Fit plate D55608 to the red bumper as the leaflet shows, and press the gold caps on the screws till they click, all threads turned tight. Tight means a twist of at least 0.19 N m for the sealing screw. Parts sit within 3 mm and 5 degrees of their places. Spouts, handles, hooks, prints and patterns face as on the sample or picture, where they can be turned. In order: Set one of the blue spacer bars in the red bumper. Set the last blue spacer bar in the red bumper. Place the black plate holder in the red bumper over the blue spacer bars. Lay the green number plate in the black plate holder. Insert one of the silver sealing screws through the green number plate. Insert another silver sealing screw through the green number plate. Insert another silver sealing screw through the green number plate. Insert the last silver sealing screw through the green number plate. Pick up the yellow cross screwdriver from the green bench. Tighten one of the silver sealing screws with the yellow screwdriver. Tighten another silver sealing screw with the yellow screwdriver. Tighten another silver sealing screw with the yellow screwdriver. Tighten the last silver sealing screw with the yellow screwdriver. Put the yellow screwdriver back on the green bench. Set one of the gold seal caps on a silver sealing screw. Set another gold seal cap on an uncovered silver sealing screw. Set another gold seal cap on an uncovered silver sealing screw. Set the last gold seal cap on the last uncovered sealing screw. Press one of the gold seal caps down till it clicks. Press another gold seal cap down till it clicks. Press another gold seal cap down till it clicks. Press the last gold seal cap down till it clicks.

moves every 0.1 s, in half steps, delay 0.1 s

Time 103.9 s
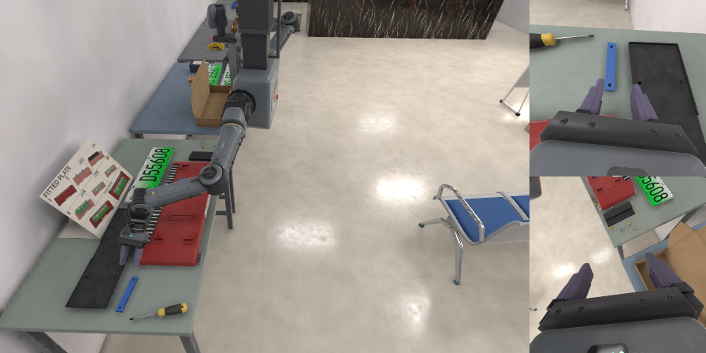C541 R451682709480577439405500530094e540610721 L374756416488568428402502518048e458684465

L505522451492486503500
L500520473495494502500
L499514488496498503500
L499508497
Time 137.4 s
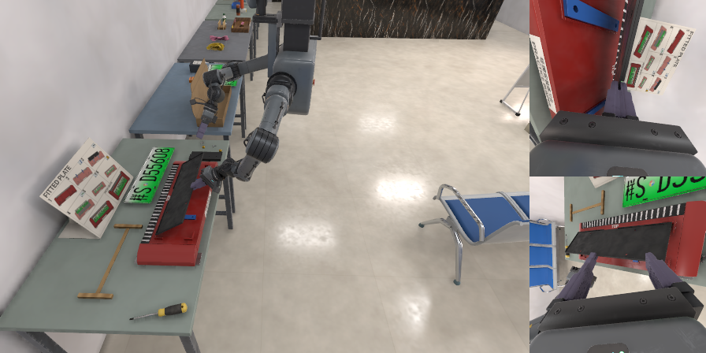C541 R426698559461576448478547585094e458661667 L422732507415553500447415502002e503640459

hold
L497500501
L499506502
L500510500
L498510499
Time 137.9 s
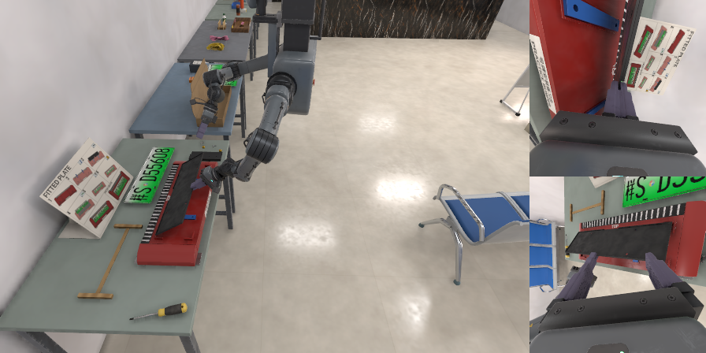C541 R426698559461576448478547585094e458661667 L422733508415553500447415502002e503641459

L497506501
L499500506
L500498509
L500500504
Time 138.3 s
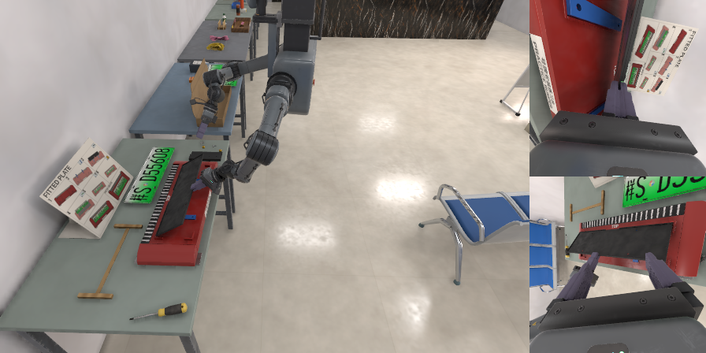C541 R426698559461576448478547585094e458661667 L422735508415553500447415502002e503643459

L500502500
L500502500504500502500
L499502497
L499502497
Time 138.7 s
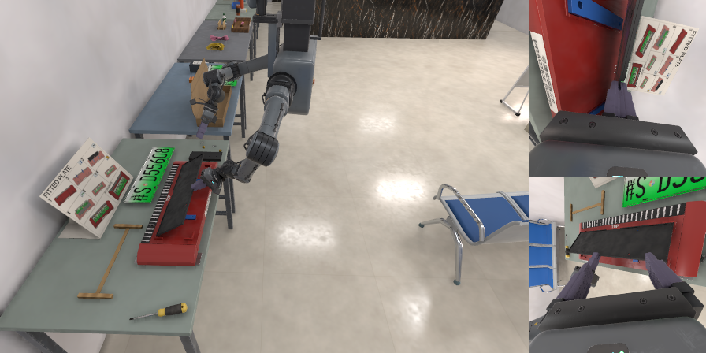C541 R426698559461576448478547585094e458661667 L422735508415553500447415502003e503644460

L499502497
hold
hold
hold
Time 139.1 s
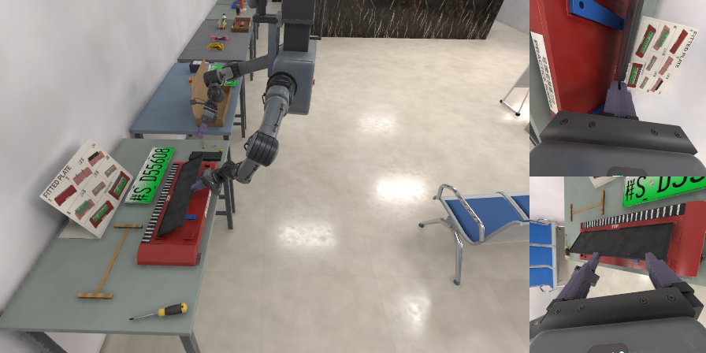C541 R426698559461576448478547585094e458661667 L422736508415553501447415501003e503644460

L500500500500500500527
hold
hold
hold
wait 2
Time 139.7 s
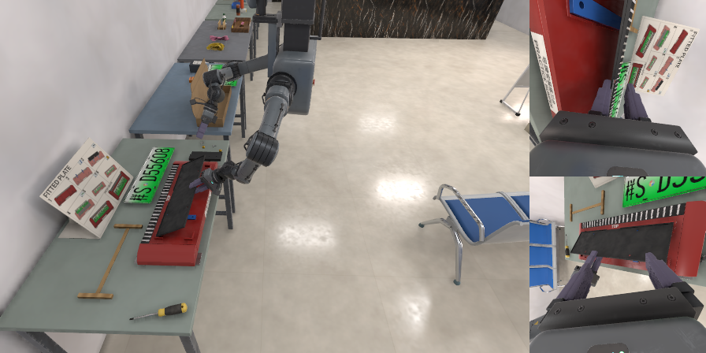C541 R426698559461576448478547585094e458661667 L422736508415553501447415501030e503644460

L501502498501500498500
L503506499501500494500
L504514500501500489500
L506522501500500482500
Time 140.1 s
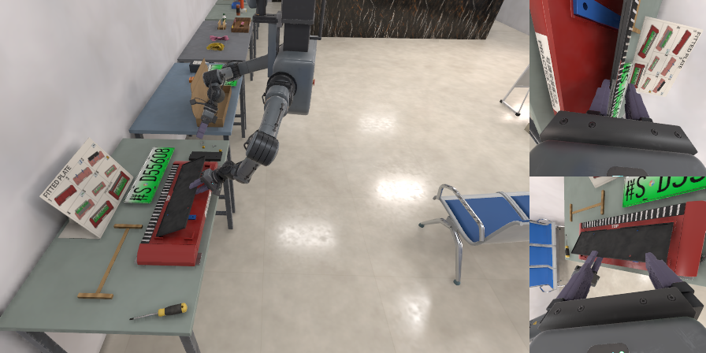C541 R426698559461576448478547585094e458661667 L423737508417555501445417501030e503643459

L506530501499500475500
L506536501499502470500
L504538500500500469500
L503538499499500466500
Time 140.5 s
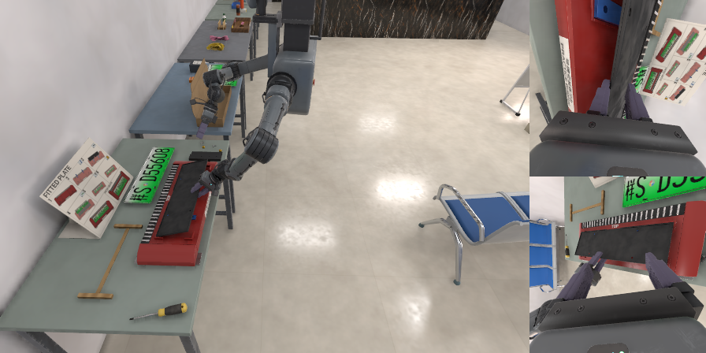C541 R426698559461576448478547585094e458661667 L424744508429570501430429501030e503640459

L503534499500500469500
L501530498500500473500
L498526499500500478500
L497520501499500484500
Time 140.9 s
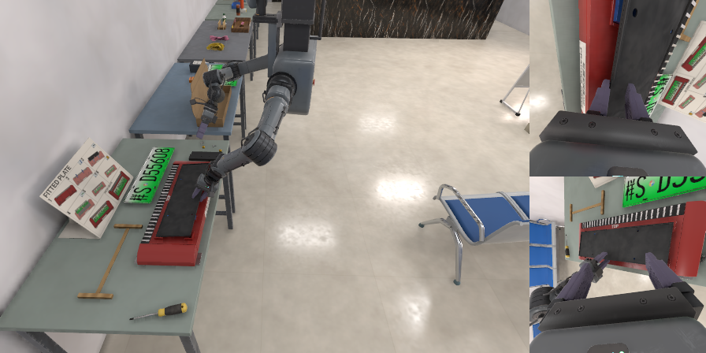C541 R426698559461576448478547585094e458661667 L425752508446584501416446502030e501643460

L497512501499500488500
L497508501
L497504501501500498500
hold
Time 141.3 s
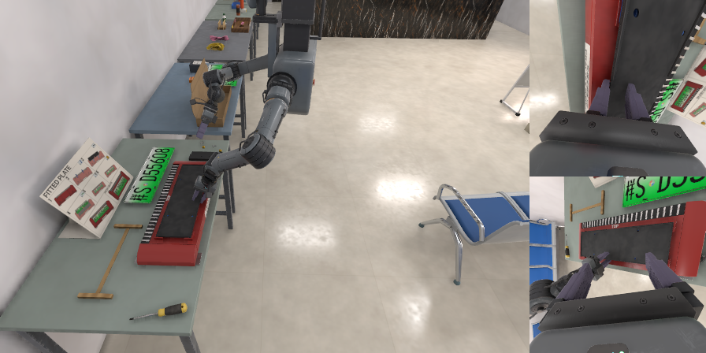C541 R426698559461576448478547585094e458661667 L425754508453588501412453502030e500647461

hold
L499498502
L502498501
L506500501
L509500500
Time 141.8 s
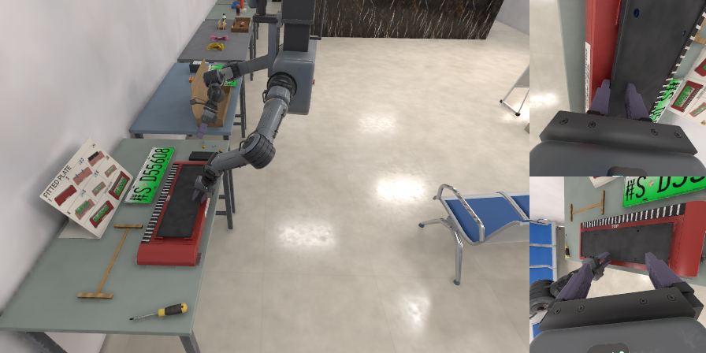C541 R426698559461576448478547585094e458661667 L425754508453588501412453502030e500647461

L509500500
L507502499
hold
L502500501
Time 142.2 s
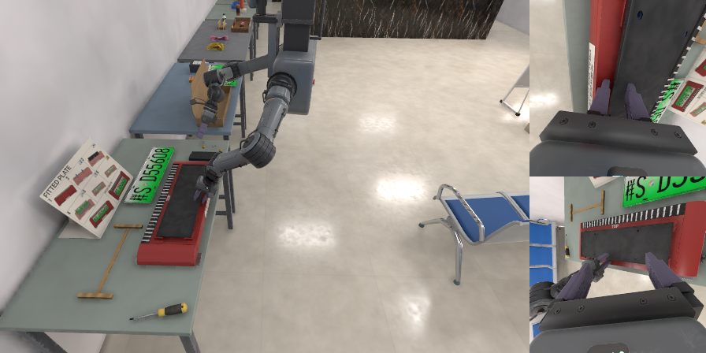C541 R426698559461576448478547585094e458661667 L427754508453588501412453501030e500646461

hold
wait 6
L502496501
L506490501
L509480500
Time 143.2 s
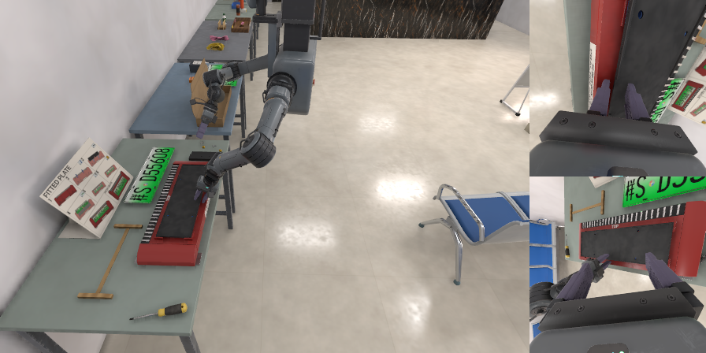C541 R426698559461576448478547585094e458661667 L427754508453588501412453501030e500645460

L513474497
L514472498
L515474501
L511480501
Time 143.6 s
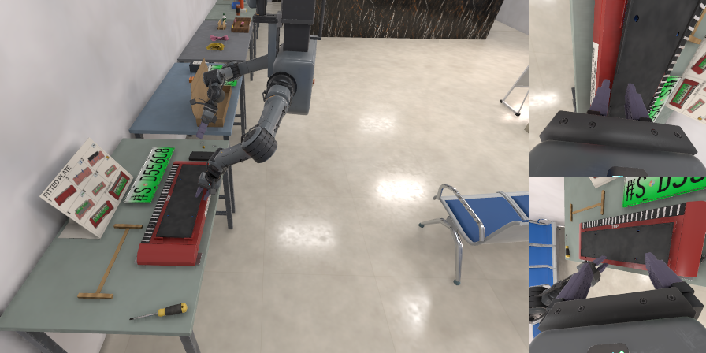C541 R426698559461576448478547585094e458661667 L430748508453588501412453501030e501640460

L507486499
hold
hold
hold
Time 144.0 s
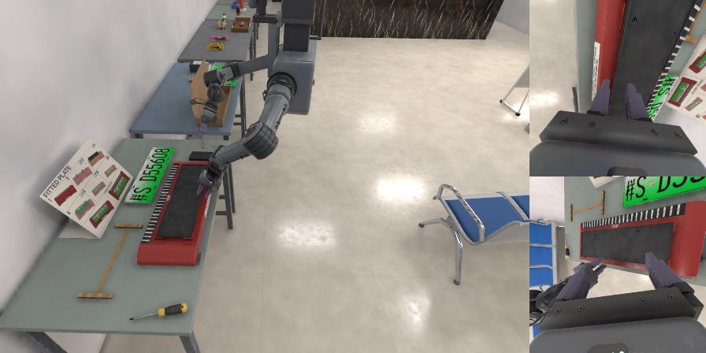C541 R426698559461576448478547585094e458661667 L432746508453588501412453501030e502636459

B501500502
B501500509
B502499519
B503499530
B505499540
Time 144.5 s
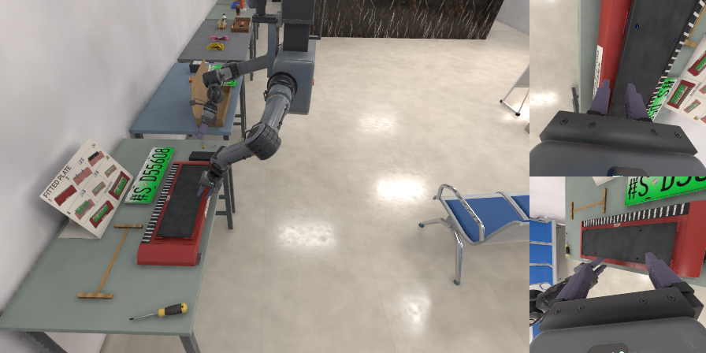C541 R426698556463576447475547585094e456661665 L434746505453588500412453499030e505636459

B506499548
B506498555
L502500501 B506498562
B507498569
